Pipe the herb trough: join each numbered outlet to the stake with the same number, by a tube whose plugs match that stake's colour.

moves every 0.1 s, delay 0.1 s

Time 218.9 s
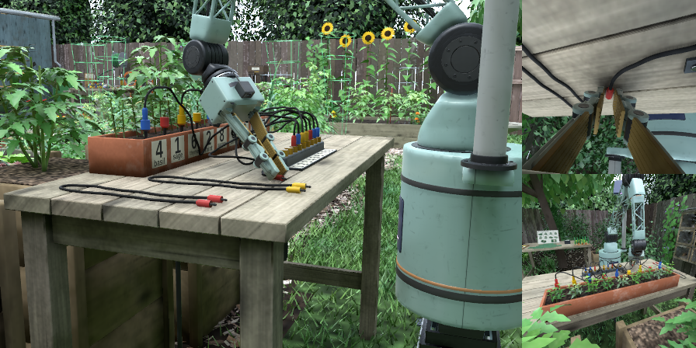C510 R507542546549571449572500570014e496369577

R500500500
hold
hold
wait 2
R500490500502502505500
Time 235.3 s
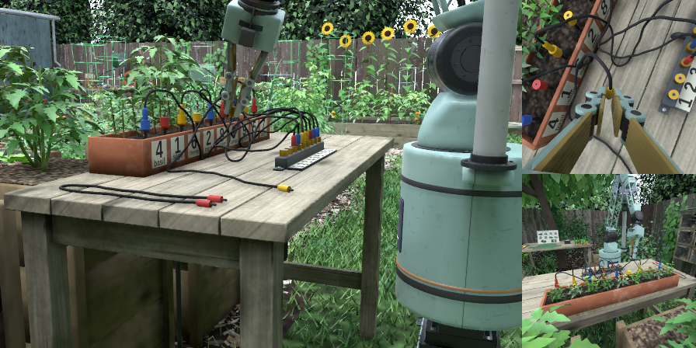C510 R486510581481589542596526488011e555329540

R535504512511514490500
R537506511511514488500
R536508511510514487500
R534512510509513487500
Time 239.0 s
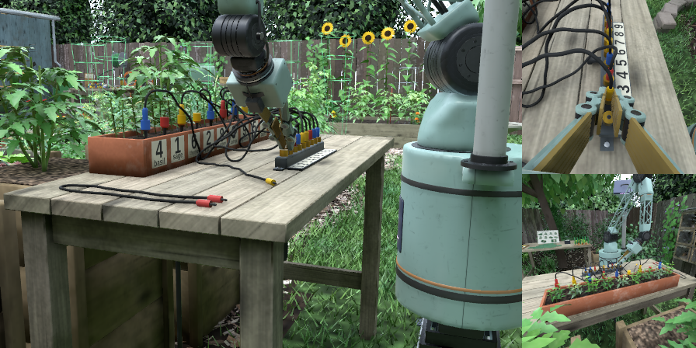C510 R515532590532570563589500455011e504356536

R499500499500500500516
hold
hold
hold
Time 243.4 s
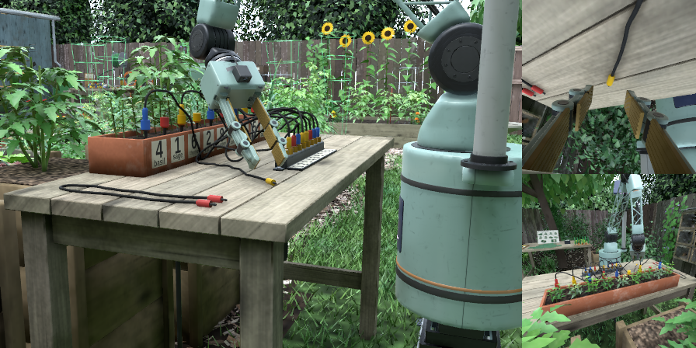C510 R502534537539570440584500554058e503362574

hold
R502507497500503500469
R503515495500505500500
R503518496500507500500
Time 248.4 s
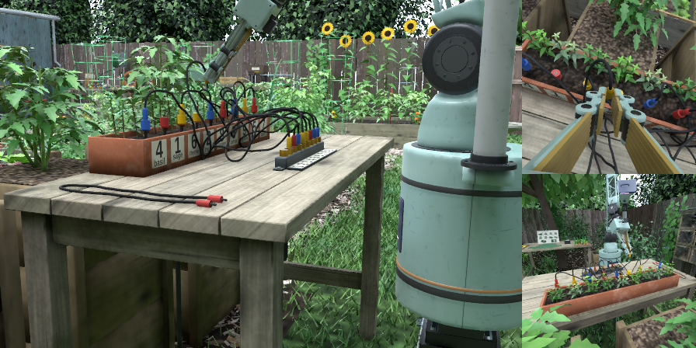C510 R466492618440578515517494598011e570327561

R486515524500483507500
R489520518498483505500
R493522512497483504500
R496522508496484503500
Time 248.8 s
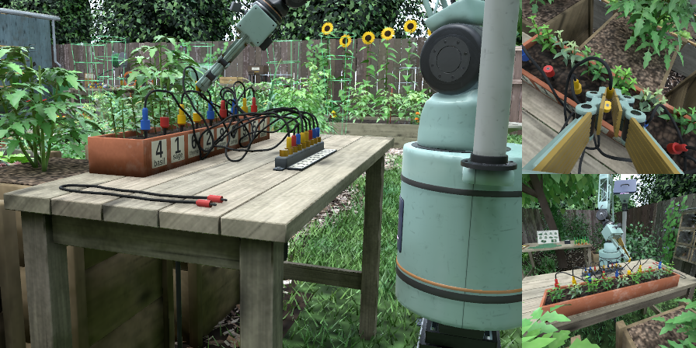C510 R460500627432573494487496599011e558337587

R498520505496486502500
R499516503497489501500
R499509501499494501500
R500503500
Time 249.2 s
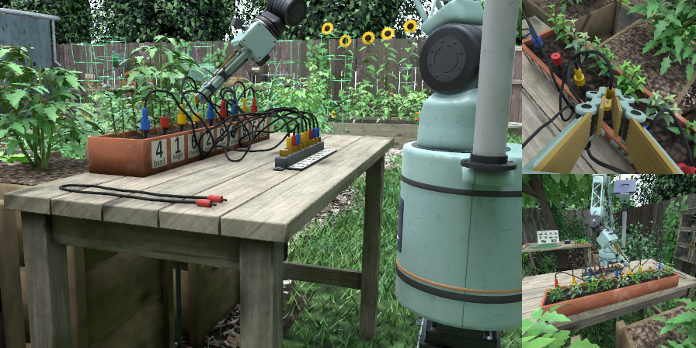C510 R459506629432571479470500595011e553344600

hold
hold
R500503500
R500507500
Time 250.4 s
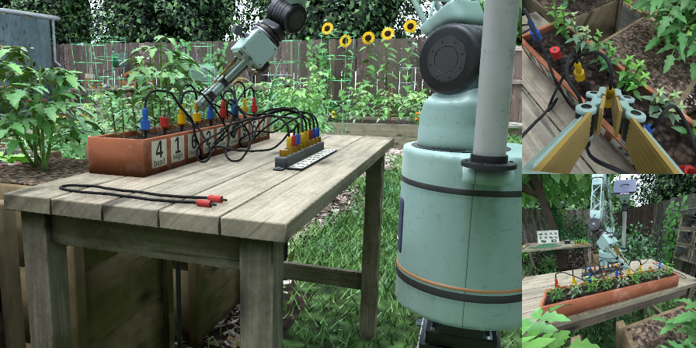C510 R460510629432571479471500596011e551346603

hold
hold
R500506500
R499510500
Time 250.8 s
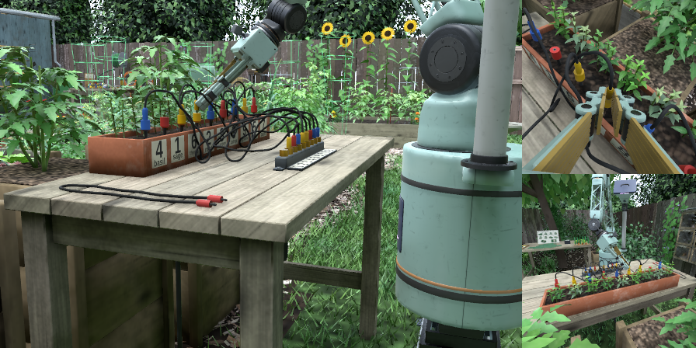C510 R460510629432571479471500596011e551346603

R499513500500500498500
R499515500
R498513500501500497500
R499511499
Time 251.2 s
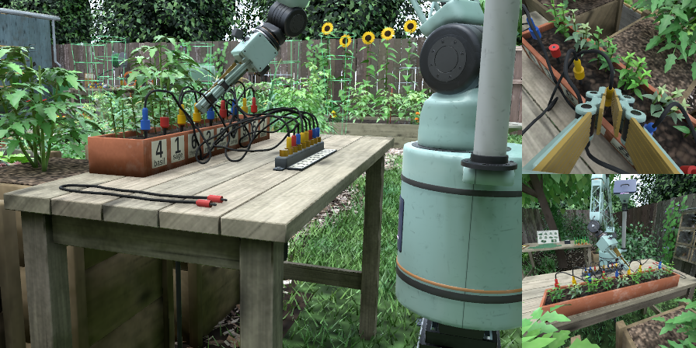C510 R459512629432570479470500595011e549348605

hold
hold
R499506500500500497500
R500502500500500498500
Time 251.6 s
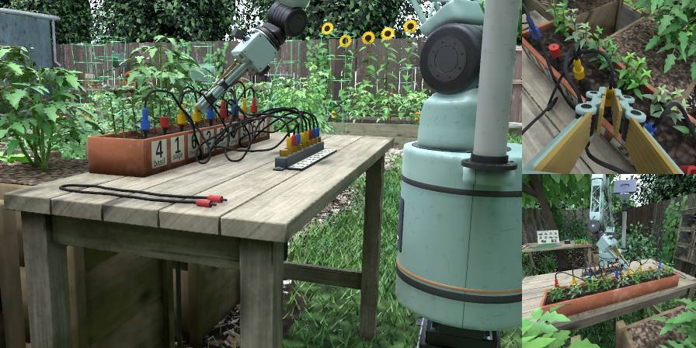C510 R459512629432570479470500595011e550348604

R500500500500500499500
R500499500
hold
hold
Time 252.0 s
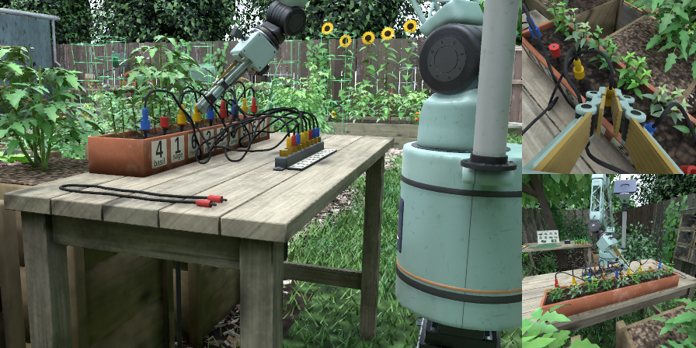C510 R459512629433571479470500595011e550347604

R500499500500500501516
hold
hold
hold
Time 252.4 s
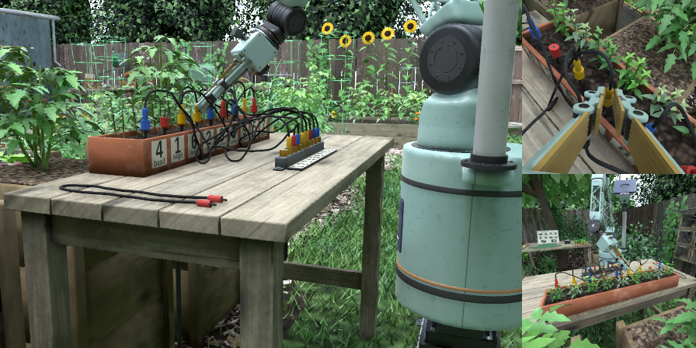C510 R459512629432570479470500595023e550347604

hold
hold
R503498501
R507493502
R514486504
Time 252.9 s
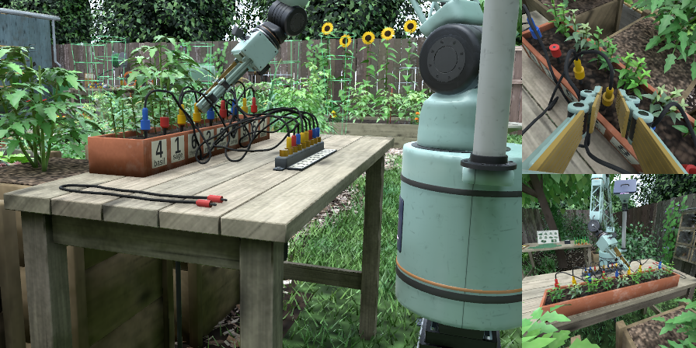C510 R460511629432570479470500595027e550347604

R521479506
R524474500501503499500
R521471487502507497500
R517473473504510496531
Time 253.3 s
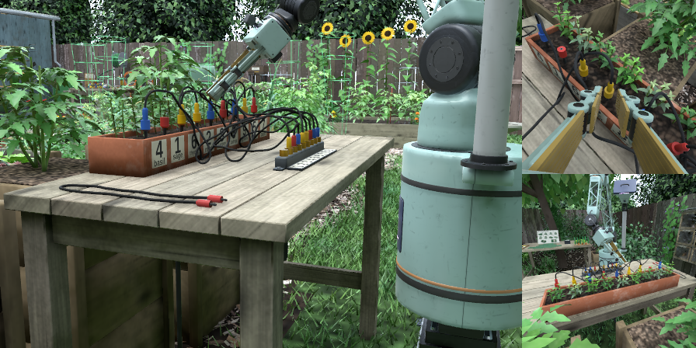C510 R470500629432571484475498597027e562338593

R513481464505512494500
R511488459506513493500
R508494461505511493500
R506498465503509493500
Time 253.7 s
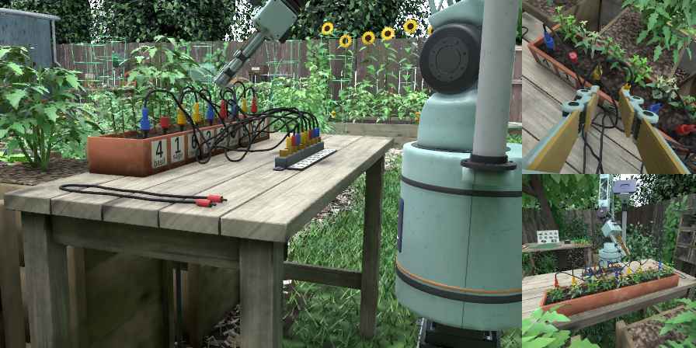C510 R475494614436577501492492599044e570329572

R503501468502508493500
R503502468502508493500
R503503470502507493500
R503505471501506493500
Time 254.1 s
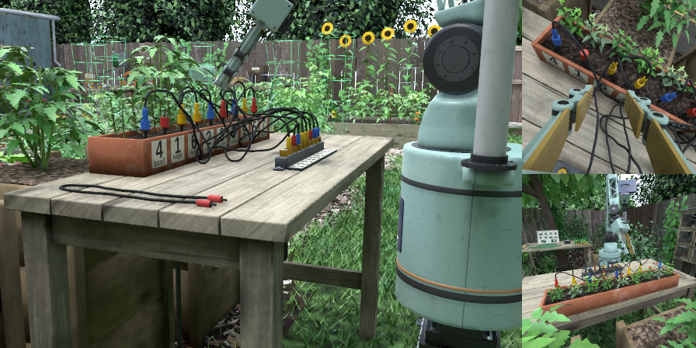C510 R477494599446583514506487599058e577325552

R503506471501506493500
R503507470501505492500
R503510468501505491500
R504512467500505491500
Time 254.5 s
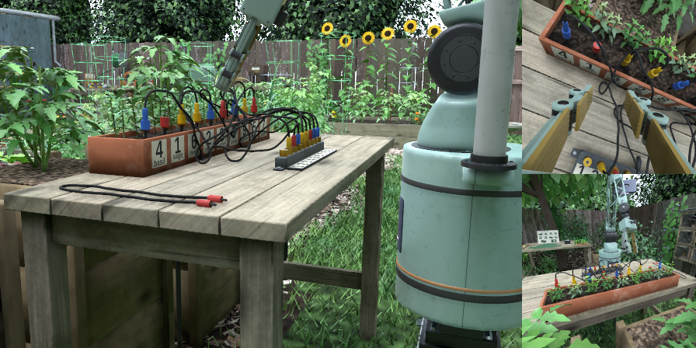C510 R478495588457588521513483598058e578324546

R505513466499505490500
R505513463498505488500
R504513459498505487500
R503513454496506485500
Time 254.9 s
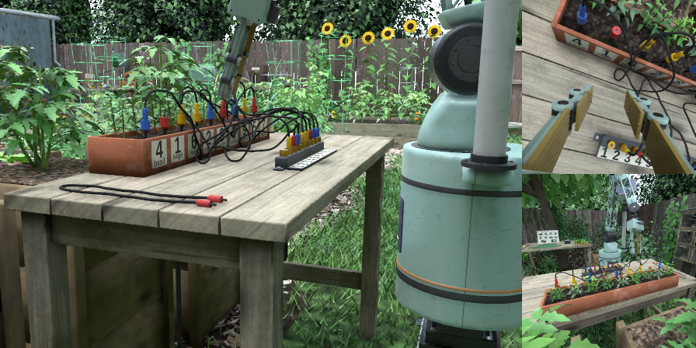C510 R481499570476594525520479596058e571325539

R501513449493506484500
R498514445491506483500
R497514445490505482500
R494514446489505482500
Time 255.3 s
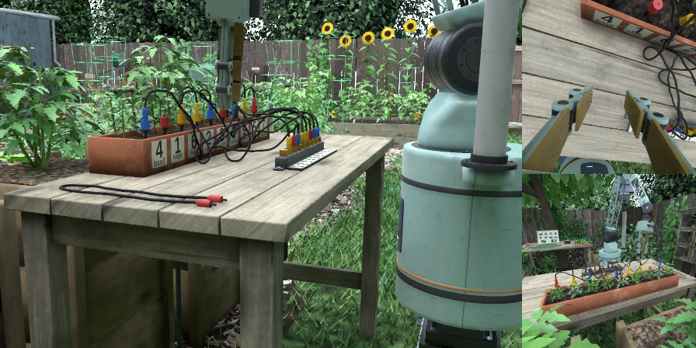C510 R481504547501598519524481595058e554329533

R493515447488505483500
R492516447487505484500
R490518448487505484500
R490520450487505484500
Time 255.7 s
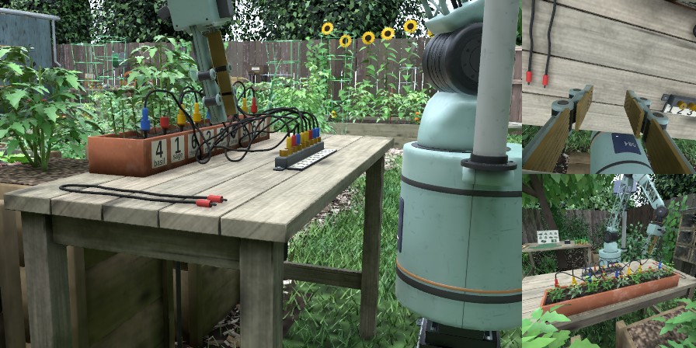C510 R479509526523597507527487595058e538335529

R490522451487505484500
R491525453487506484500
R491527457487507484500
R494530464487507484500
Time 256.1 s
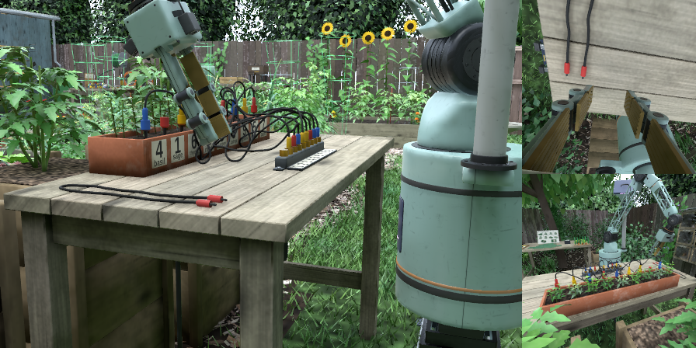C510 R476518505546588491531493595058e513349523

R497533471488507485500
R500532481490506487500
R501527491492505490500
R501518498494504494500
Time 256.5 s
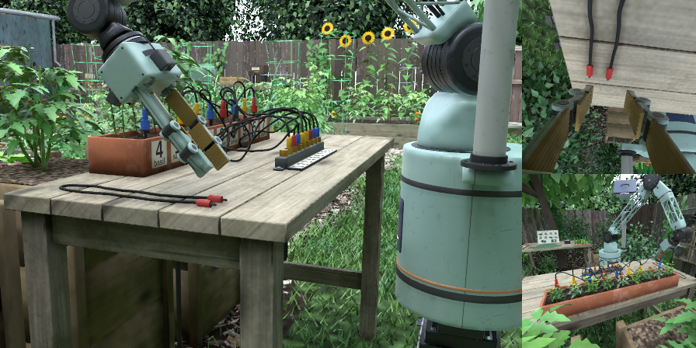C510 R476532492564572475538498593058e486372521

hold
hold
hold
hold
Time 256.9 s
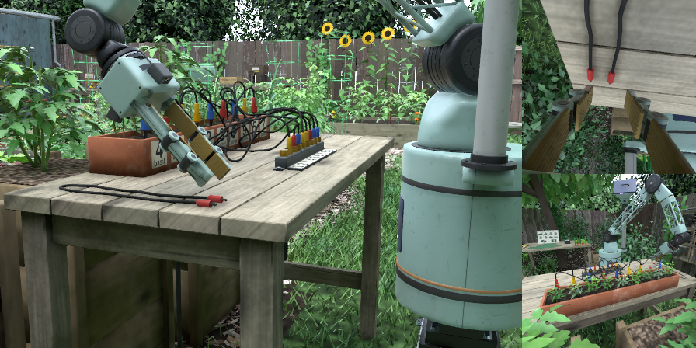C510 R476534493565570472540500592058e484375523

hold
R501508500500500500469
R501515500
R501518499500501500500
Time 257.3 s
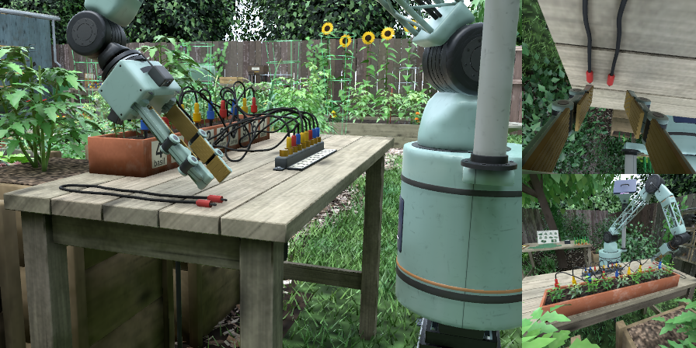C510 R476537493565570472540500592055e482377523

R500515500
R500511500
R500508500
hold
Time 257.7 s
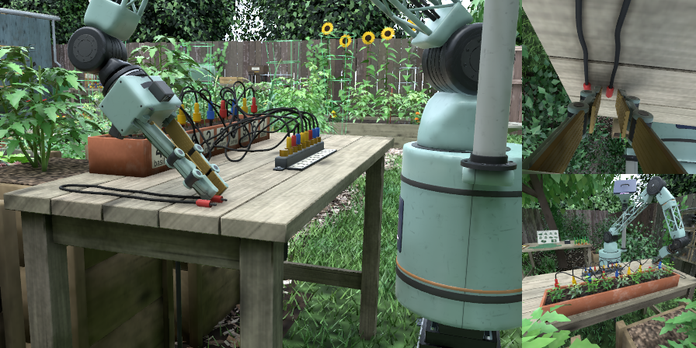C510 R476542492565570471541500591027e479380523

hold
R500501500500500501490
R500501500500500501490
R500501501500500501490
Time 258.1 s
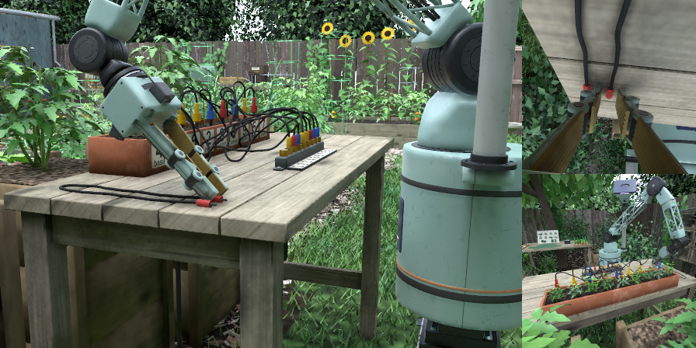C510 R476542492565570471541500591026e479380523

R500501500500500500479
hold
hold
hold
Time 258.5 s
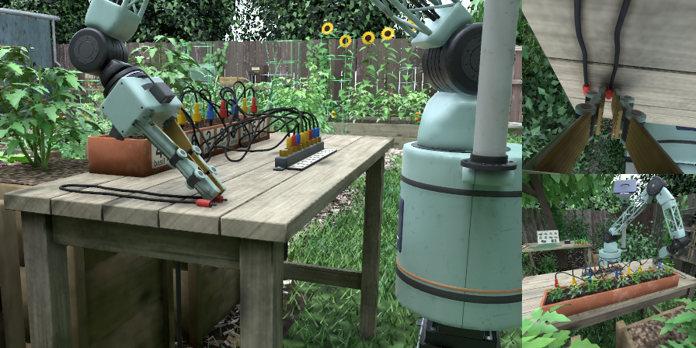C510 R476542493565570471541500591011e479380523

hold
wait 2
R498495501501504504500
R497490502501509508500
R498484503500512511500
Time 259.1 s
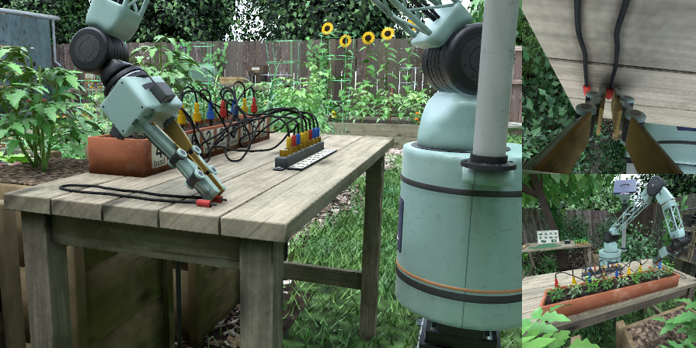C510 R476542493563572470543500590011e481378523

R496482504500514512500
R496479505501514513500
R496478507501514514500
R498478508501513514500
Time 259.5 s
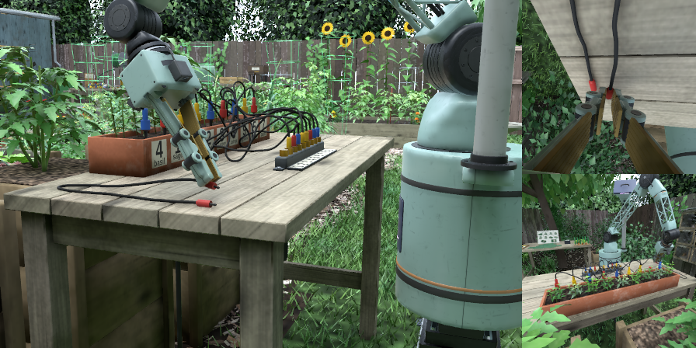C510 R474535494542581460559509580011e496363530

R498478511502513513500
R499478513502513512500
R499479516502514512500
R500480519503514512500
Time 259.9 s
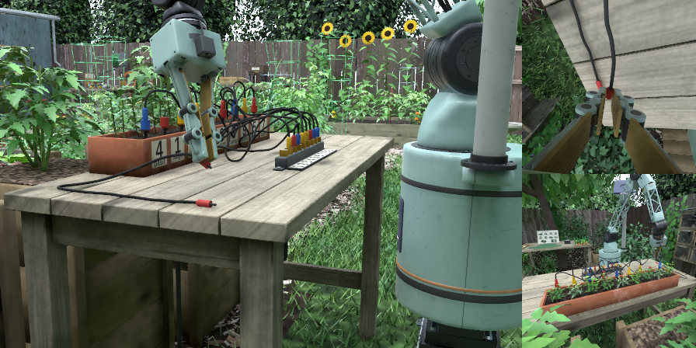C510 R473525499516588455571521567011e516347536

R500481521504514512500
R499483523506514512500
R499485526506514511500
R498487528507515509500
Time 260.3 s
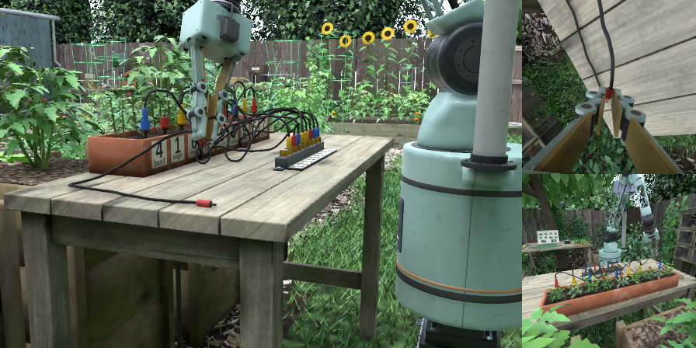C510 R473517508489590459579533551011e537336539

R497489531508515508500
R497491532509515507500
R496493535510516506500
R496495536512516504500
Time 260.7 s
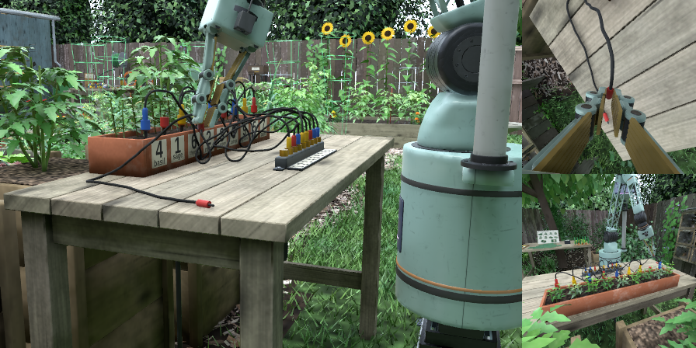C510 R472511522470591472584539536011e552330540

R496497537513516502500
R497500538514516501500
R499501539514515501500
R502501536515514499500
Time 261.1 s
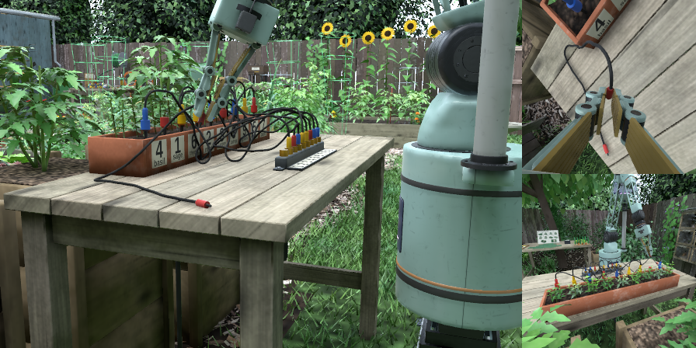C510 R471510540462592498590538520011e559328538

R506502534515514498500
R512503532515514496500
R516501530514514495500
R521500527514514494500
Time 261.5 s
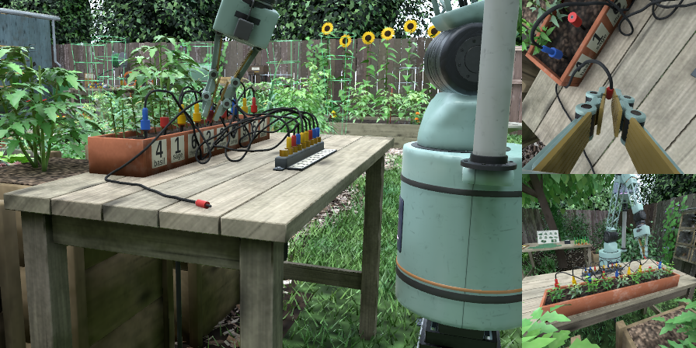C510 R474510554466592520594533510011e558328536

R526500526514514493500
R529501524513514492500
R532502523513514491500
R533504522512514490500
